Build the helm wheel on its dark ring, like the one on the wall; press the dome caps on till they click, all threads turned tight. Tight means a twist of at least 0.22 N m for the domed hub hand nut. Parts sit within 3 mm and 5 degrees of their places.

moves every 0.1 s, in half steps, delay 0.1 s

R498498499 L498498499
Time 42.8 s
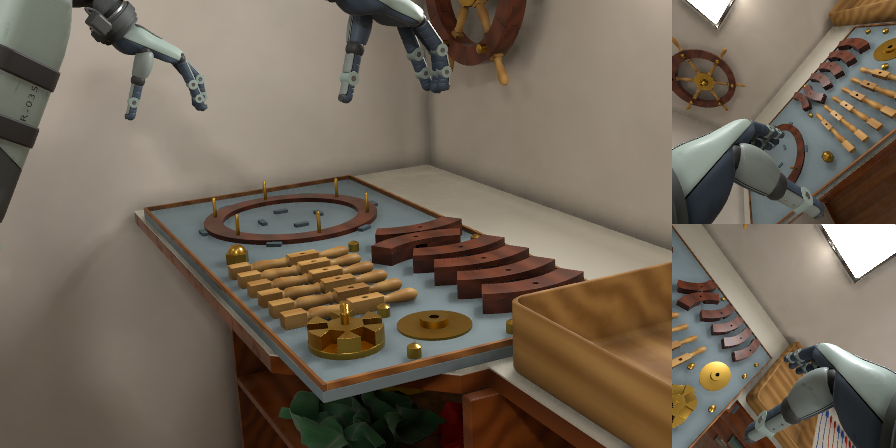C516 R510532496500600500588500548081t513490603i518589604m503590605r489590602e448490426 L438545574501600500412500453081t513510603i518411604m503411605r489410602e400488502

B502503497
B508511488
R498500499 B517522476
L501504506 B526532464
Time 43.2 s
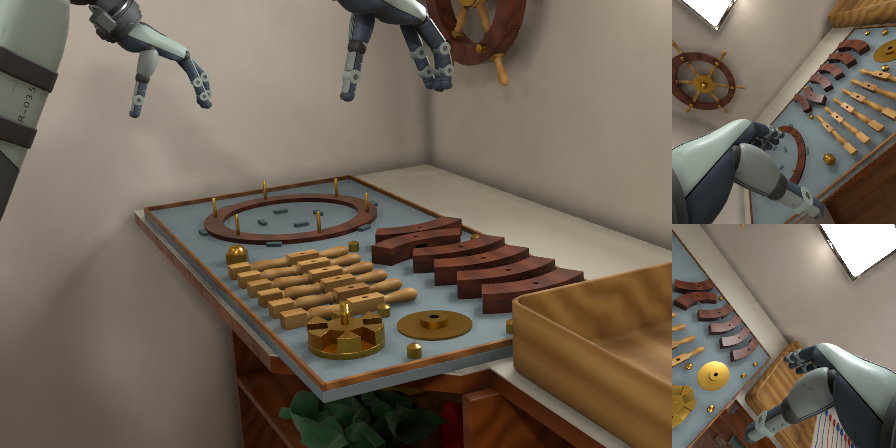C516 R512531495500600500590500544081t513490603i518589604m503590605r489590602e448490429 L443544576501600500410501456081t513510603i518411604m503411605r489410602e403488506

B533541456
R501502508 B538547449
B540549446
B541549445
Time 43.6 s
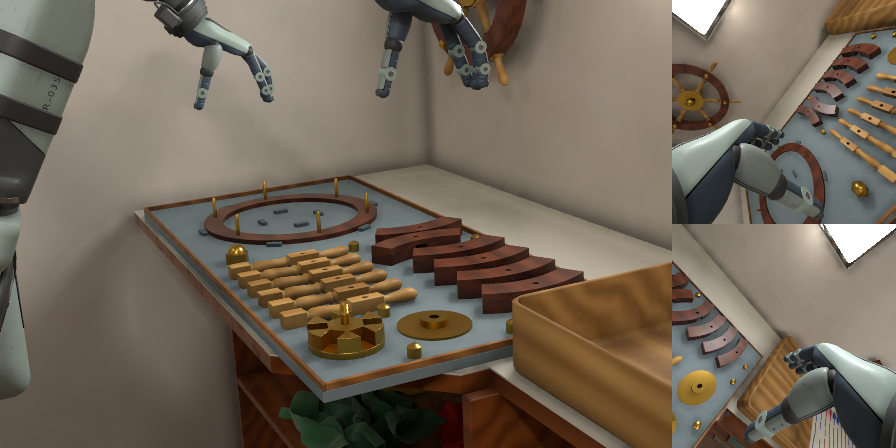C516 R524532501500600499595500531081t513490603i518589604m503590605r489590602e450490443 L466545591500600499405500469081t513510603i518411604m503411605r489410602e417488526

B539547447
B535542452
B529535460
B522527470
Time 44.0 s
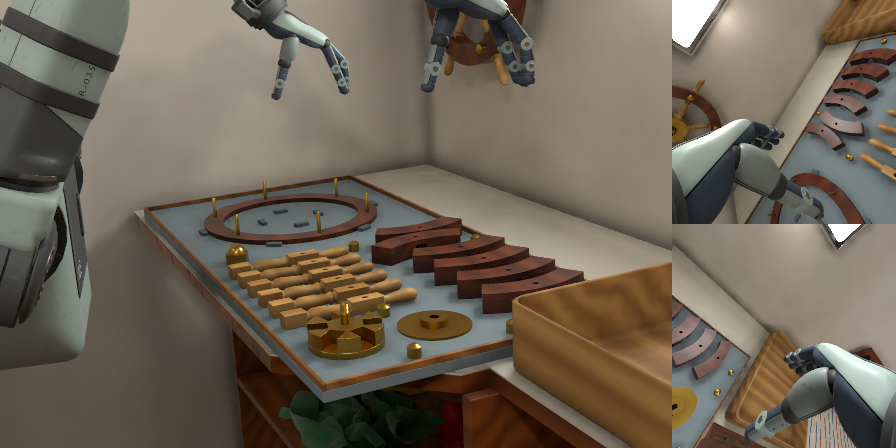C516 R535532503500600499598501518081t513490603i518589604m503590605r489590602e454489455 L491545600500600499401500483081t513510603i518411604m503411605r489410602e432488542

B513517482
hold
hold
hold
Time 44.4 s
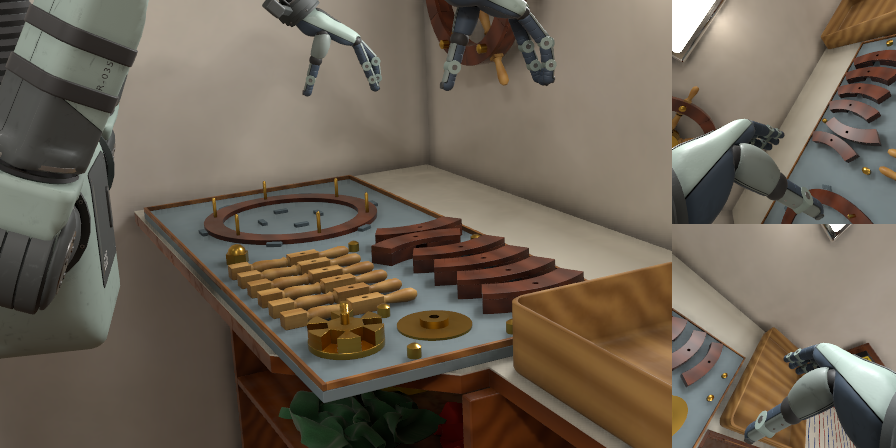C516 R537532503500600499599500515081t513490603i518589604m503590605r489590602e454489458 L496545601500600499401500486081t513510603i518411604m503411605r489410602e436488545

hold
hold
hold
hold
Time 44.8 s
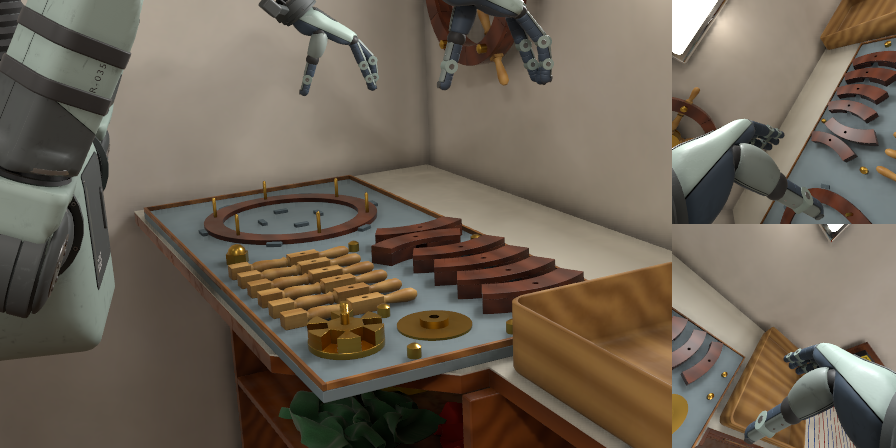C516 R538532503500600499599500515081t513490603i518589604m503590605r489590602e455490458 L497545601500600499401500486081t513510603i518411604m503411605r489410602e436488546

hold
hold
hold
R496502486 L497504487500506500500
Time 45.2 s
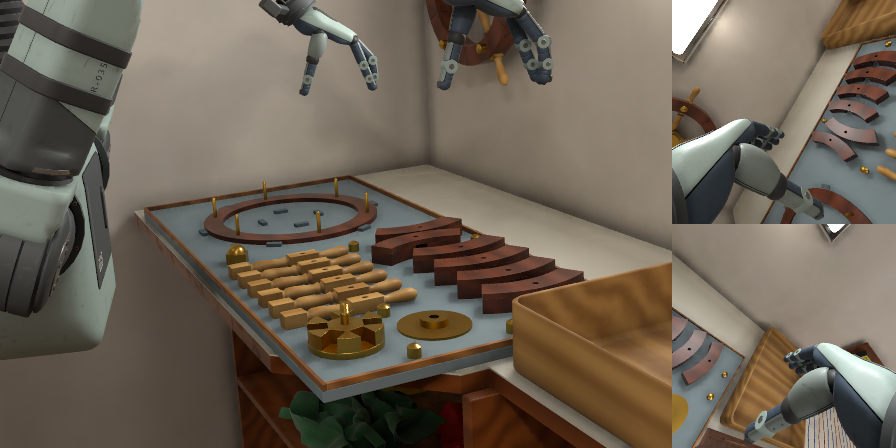C516 R537532502500600500599500515081t513490603i518589604m503590605r489590602e455489458 L496545601500600499401500486081t513510603i518411604m503411605r489410602e436488546

R493506468 L499512473500514500500
R486510439500498500500 L497522448500524500500
R481514414 L495530425500536500500
R478516395 L496538405500544500500e487498481
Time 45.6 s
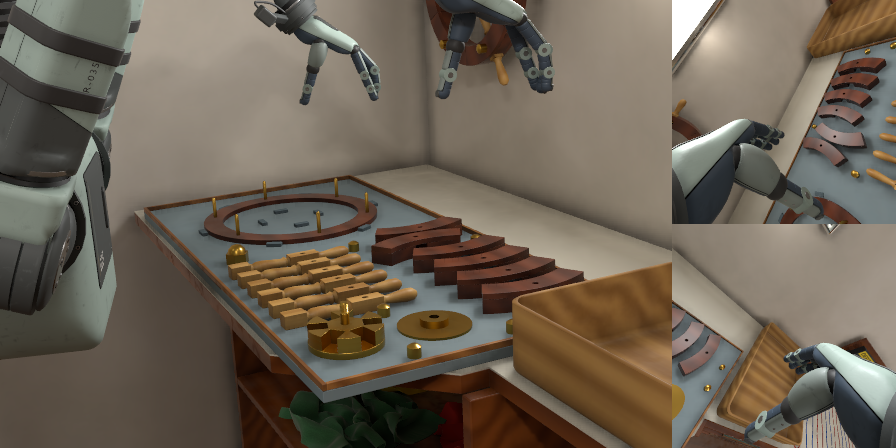C516 R535534491500600499599500515081t513490603i518589604m503590605r489590602e452488447 L496549592500600499400500503081t513510603i518411604m503411605r489410602e436489543

R476518389500498500500 L495544397500548500500e475492487
R476520386500496500500 L495548394500550500500e472492490
R474522387e482526397 L495548394500550500500e481496492
R476522386500498500500e491542389 L495548394500548500500e487496494
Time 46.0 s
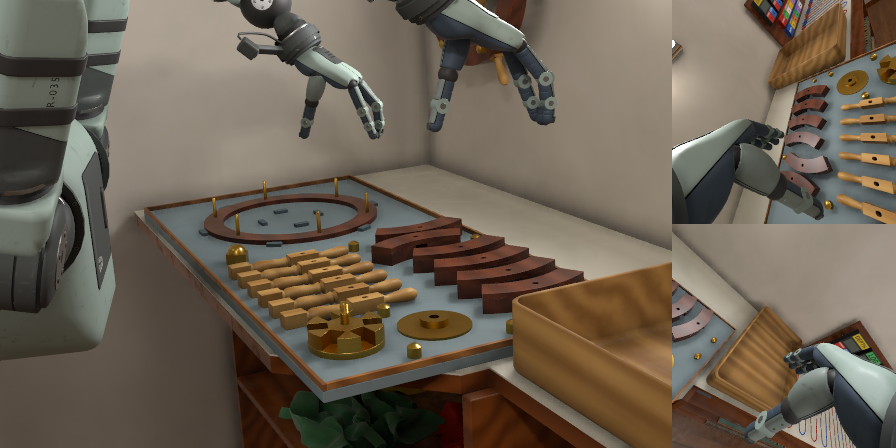C516 R531538468500600500599500517081t513490603i518589604m503590605r489590602e446490426 L496559569500600500407500538081t513510603i518411604m503411605r489410602e431488540

R477520387500498500500e494552391 L496548395500544500500e491498498
R476520386500496500500e494562398 L496548392500542500500e493496505
R476520389e494570407 L495548394498540499500e495496512
R476520389499498502500e490570419 L493548396498538499500e502496517
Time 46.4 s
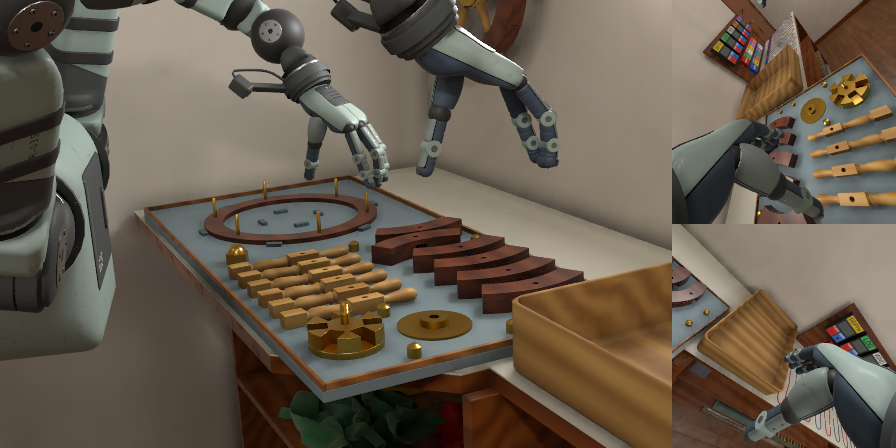C516 R526543443501600500598499519081t513490603i518589604m503590605r489590602e445503404 L495569547500600500423500564081t513510603i518411604m503411605r489410602e429487540

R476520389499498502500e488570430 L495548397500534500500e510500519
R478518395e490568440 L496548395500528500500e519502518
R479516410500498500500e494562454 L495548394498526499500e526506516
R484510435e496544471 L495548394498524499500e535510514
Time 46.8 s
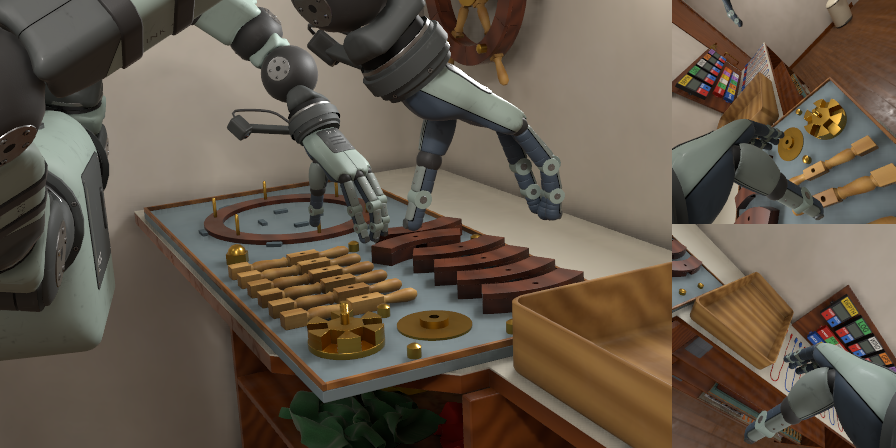C516 R522547421500600501598500520081t513490603i518589604m503590605r489590602e442518391 L495580524500600500439500579081t513510603i518411604m503411605r489410602e432487543

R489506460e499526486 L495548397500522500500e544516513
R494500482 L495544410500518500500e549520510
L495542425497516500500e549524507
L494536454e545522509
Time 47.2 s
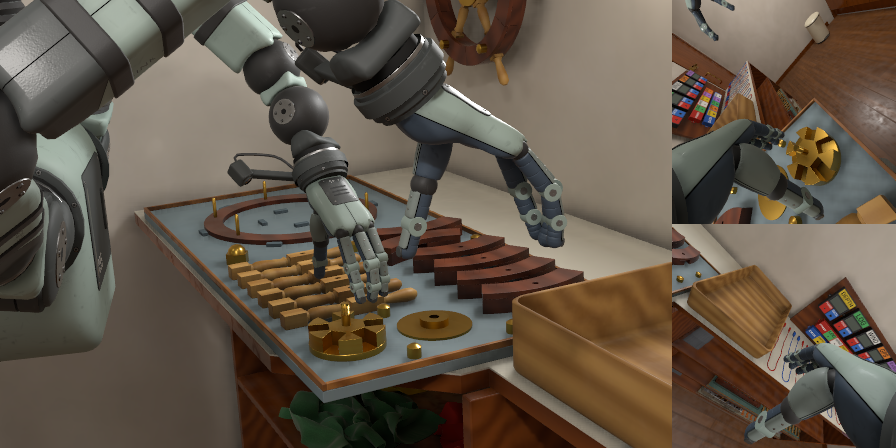C516 R521548415500600500598500521081t513490603i518589604m503590605r489590602e442521389 L495589505500600500451500587081t513510603i518411604m503411605r489410602e441491546

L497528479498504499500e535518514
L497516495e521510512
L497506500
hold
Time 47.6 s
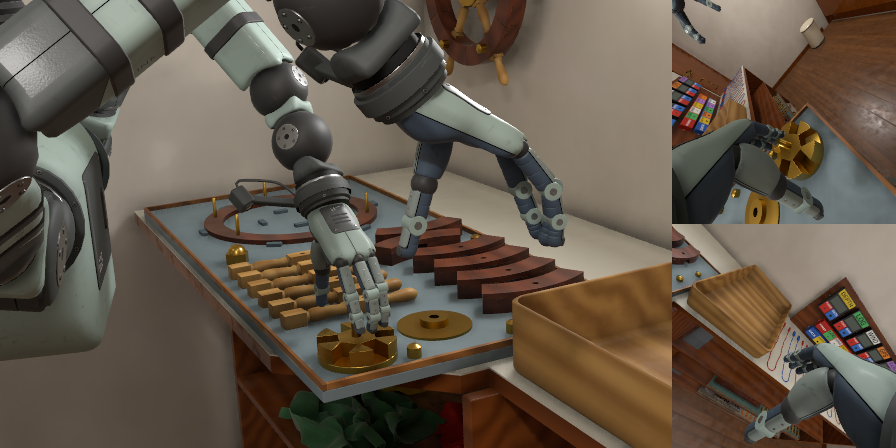C516 R521548415500600500598500521081t513490603i518589604m503590605r489590602e442521389 L494594502500600500453500588081t513510603i518411604m503411605r489410602e446493548

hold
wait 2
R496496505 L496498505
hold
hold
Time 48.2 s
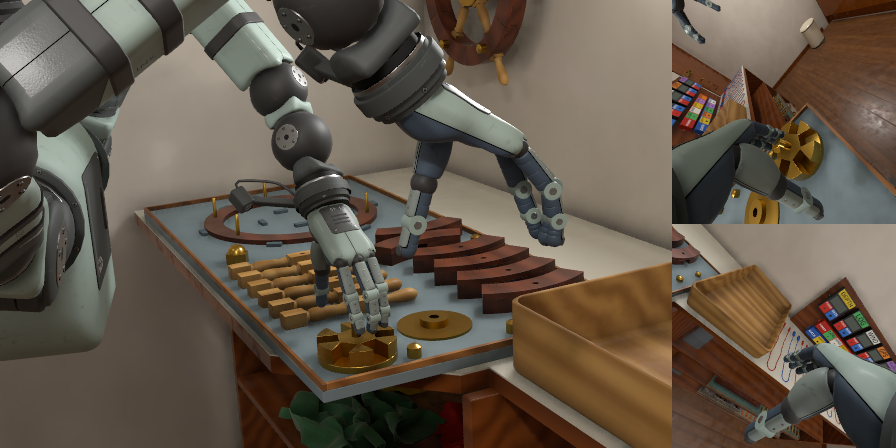C516 R521548415500600500598500521081t513490603i518589604m503590605r489590602e442521389 L494594502500600500453500588081t513510603i518411604m503411605r489410602e445493548

hold
hold
L499486502
L498472499
